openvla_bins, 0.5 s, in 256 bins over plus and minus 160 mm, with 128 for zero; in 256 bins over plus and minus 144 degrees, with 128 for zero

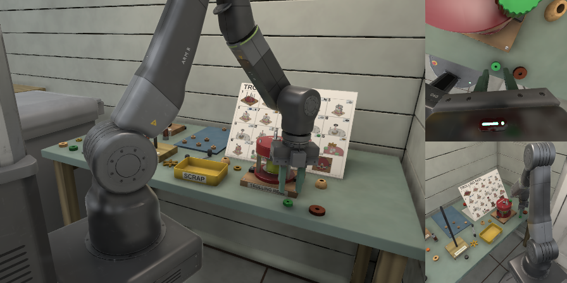R 202 120 762, -1 94 33, 100 1 2, 33. Base. Camera 417, 2 -94 -33

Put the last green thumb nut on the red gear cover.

128 132 129 128 126 128 76 128 128 128
